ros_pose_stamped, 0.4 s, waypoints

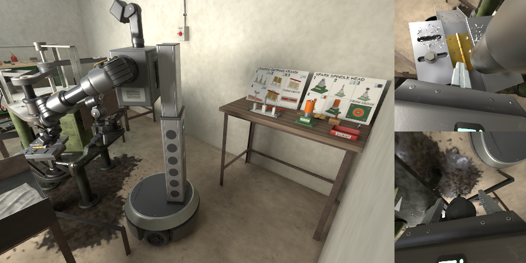R 418 -67 644, 8 12 -99, -86 51 -1, 81. L 718 67 666, 62 -17 -76, -27 -96 0, 0. Base. Camera -327 1132 1330, 5 -90 -44, -100 -6 0
right_pose: {position: {x: 0.4181, y: -0.0668, z: 0.6444}, orientation: {x: -0.496, y: 0.865, z: 0.033, w: 0.063}}
right_gripper: {position: 0.0815}
left_pose: {position: {x: 0.7183, y: 0.0670, z: 0.6657}, orientation: {x: 0.930, y: -0.125, z: 0.341, w: 0.047}}
left_gripper: {position: 0.0000}
base: {forward: 0.0000, left: 0.0000, turn_left: 0.000}

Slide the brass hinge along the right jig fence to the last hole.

right_pose: {position: {x: 0.4186, y: -0.0668, z: 0.6439}, orientation: {x: -0.496, y: 0.865, z: 0.033, w: 0.063}}
left_pose: {position: {x: 0.7187, y: 0.0686, z: 0.6625}, orientation: {x: 0.931, y: -0.125, z: 0.340, w: 0.045}}
base: {forward: 0.0003, left: 0.0000, turn_left: 0.000}
